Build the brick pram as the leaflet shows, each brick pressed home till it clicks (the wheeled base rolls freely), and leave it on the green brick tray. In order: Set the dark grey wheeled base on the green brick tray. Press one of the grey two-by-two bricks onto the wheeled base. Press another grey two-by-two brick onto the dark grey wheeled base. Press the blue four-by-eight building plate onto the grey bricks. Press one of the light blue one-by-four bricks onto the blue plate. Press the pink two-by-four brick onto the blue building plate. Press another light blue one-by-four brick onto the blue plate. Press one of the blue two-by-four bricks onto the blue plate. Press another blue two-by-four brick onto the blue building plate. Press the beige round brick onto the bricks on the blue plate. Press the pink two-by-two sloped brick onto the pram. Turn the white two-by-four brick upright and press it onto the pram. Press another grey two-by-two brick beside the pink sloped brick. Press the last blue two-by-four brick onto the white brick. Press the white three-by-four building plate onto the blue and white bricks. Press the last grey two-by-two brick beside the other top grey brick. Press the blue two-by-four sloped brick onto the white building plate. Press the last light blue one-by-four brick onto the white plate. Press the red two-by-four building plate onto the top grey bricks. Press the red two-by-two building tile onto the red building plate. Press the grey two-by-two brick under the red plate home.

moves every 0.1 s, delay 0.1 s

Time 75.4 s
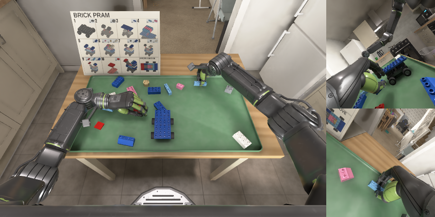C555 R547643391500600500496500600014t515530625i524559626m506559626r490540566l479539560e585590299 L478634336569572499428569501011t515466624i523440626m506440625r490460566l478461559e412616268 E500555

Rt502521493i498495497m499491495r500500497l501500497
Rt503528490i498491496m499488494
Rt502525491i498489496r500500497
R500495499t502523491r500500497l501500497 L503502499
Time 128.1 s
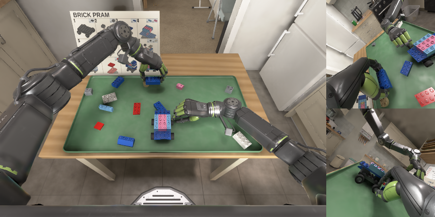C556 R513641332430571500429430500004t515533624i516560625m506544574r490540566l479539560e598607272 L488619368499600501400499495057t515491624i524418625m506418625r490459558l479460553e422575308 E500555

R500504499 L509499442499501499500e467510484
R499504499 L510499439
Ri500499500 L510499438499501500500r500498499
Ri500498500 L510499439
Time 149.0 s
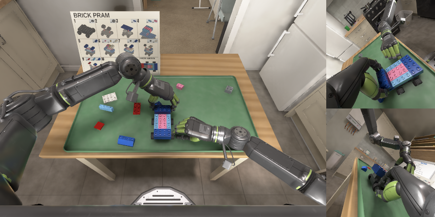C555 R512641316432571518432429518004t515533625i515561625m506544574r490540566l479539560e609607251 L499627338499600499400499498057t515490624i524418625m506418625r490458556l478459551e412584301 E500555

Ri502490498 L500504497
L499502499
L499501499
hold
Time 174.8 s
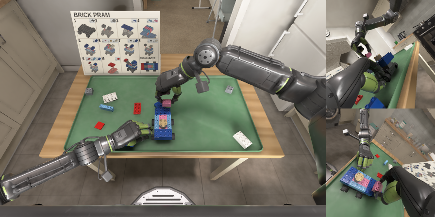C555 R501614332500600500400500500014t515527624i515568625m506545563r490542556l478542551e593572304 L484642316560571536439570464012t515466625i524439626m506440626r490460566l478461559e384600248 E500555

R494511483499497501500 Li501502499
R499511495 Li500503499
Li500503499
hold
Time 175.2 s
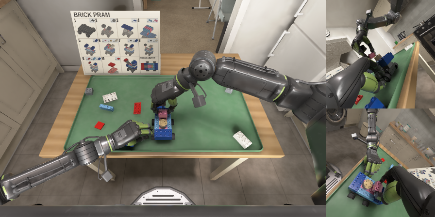C555 R499618327500600500400500497014t515527624i515568625m506545563r490542556l478542551e593574303 L484642316560571536439570464012t515467625i524439625m506440626r490460566l478461559e384600248 E500555

hold
hold
hold
R501499499 Li499503499
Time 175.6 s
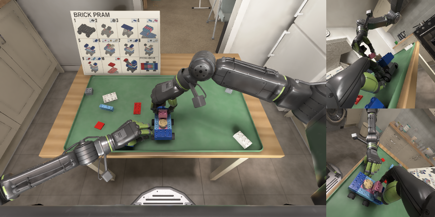C555 R499617327499600500400499497014t515527624i515568625m506545563r490542556l478542551e593574303 L484642316560571536439570464012t515467625i524439625m506440626r490460566l478461559e384600248 E500555

Rt501523492i505475491r500501500 Li499504499
hold
hold
R501501499500498500500
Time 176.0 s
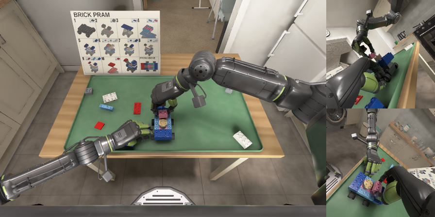C555 R499617327499600500400499497014t514527624i518567626m506545563r490543556l478542550e593574303 L484642316560571536439570464012t515467625i524439625m506440626r490460566l478461559e384600248 E500555

R501503499500497500500
R500507499500497500500
R500510499t505523493i500476491 Li500504499
R501510498
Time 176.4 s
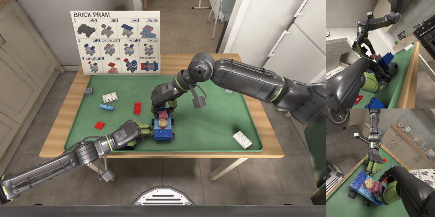C555 R499621327500600499400499493014t513527624i518567625m506545563r490543556l478542550e592576303 L484642316560571536439570464012t515467625i524439625m506440626r490460566l478461559e384600248 E500555

R501508498
R501505498
R501502499 Li499505499
R501501499
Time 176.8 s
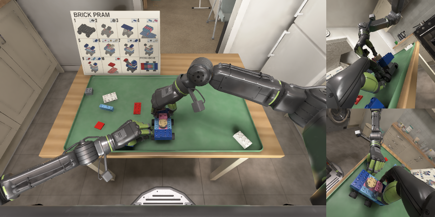C555 R499623327499600499400499494014t515527624i515567625m506545563r490543556l478542550e592577302 L484642316560571536439570464011t515467625i524440625m506440626r490460566l478461559e384600248 E500555

hold
hold
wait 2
R500500500
hold
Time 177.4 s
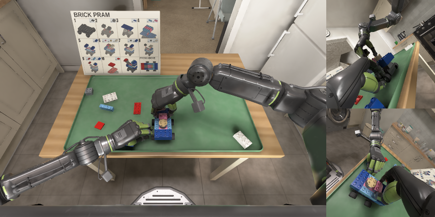C555 R499623327499600499400499494014t516526624i515567625m506545563r490543556l478542550e592577302 L484642316560571536439570464011t515467625i524440626m506440626r490460566l478461559e384600248 E500555

hold
hold
R501502499
R501503499
R501506499
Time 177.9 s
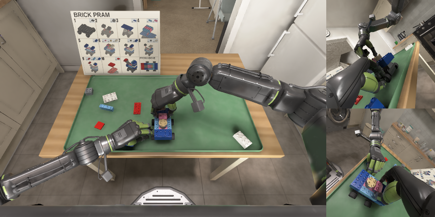C555 R499623327499600499400499494014t516526624i515567625m506545563r490543556l478542550e592577302 L484642316560571536439570464011t515467625i524440626m506440626r490460566l478461559e384600248 E500555

R501508499
hold
hold
R501505499500500500500
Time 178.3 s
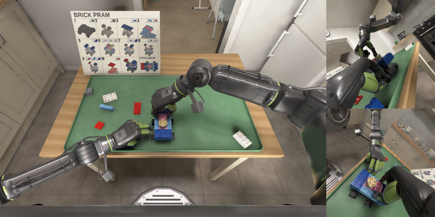C555 R499624327499600500400499494014t516526624i515567625m506545563r490543556l478542550e592578302 L484642316560571536439570464011t515467625i524440626m506440626r490460566l478461559e384600248 E500555

hold
R501504499
R501502499 Li499504499
R501499499 Li499504498
hold
Rt501525492 Li499504498
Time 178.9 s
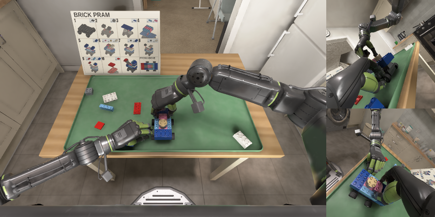C555 R499624327499600500400499494014t516526624i515567625m506545563r490543556l478542550e592578302 L484642316560571536439570464012t515467625i524439625m506440626r490460566l478461559e384600248 E500555

hold
hold
Rt500513497i502488497 Li499505499
Rt501500500i500499500
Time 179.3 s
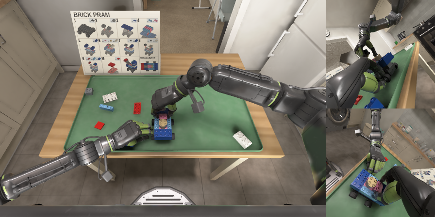C555 R499624327499600500400499494014t516526624i515567625m506545563r490543556l478542550e592578302 L484642316560571536439570464012t515467625i523439625m506440626r490460566l478461559e384600248 E500555

Rt500498500i500502500
Rt500496500i500504500
Rt500491500i500508500m500499503r500499502l500499501
Ri501509500m500500506r500498504l501498505 Li500505499
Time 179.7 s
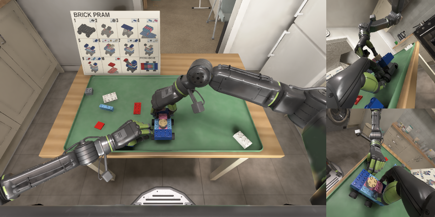C555 R499624327499600499400499494020t516523624i515570625m506545563r490543556l478542550e592578302 L484642316560571536439570464012t515467625i523439625m506440626r490460566l478461559e384600248 E500555

Rt500495500m500500506r500499503l500498504
Ri500502500m500500506r500499506l501498506
R500496499t500501500i500499500m500499505 L500501499
R501491499i500498500m500499504r500499505l501499504 L500499499
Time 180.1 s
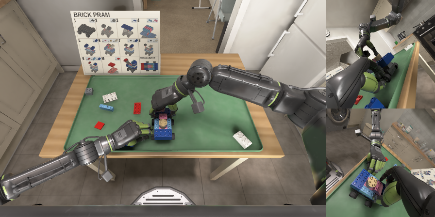C555 R499624327499600499400499494029t516517624i515578625m506544571r490541562l478539556e592578302 L484642316560571536439570464011t515467625i524440625m506440626r490460566l478461559e384600248 E500555

R501486500r500500502 L498496498
R501482500r500500502 L495493496
R500484499m500500501r500500501 L494493495
Li500498501
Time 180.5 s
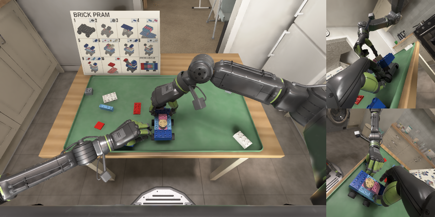C555 R499618327499600500400499494027t516518625i515576625m506543574r490541565l479539559e592575303 L483640315560572536438569463009t515467625i523444624m506440626r490460566l478461559e382598247 E500555

Li501496501
hold
hold
Li500499500
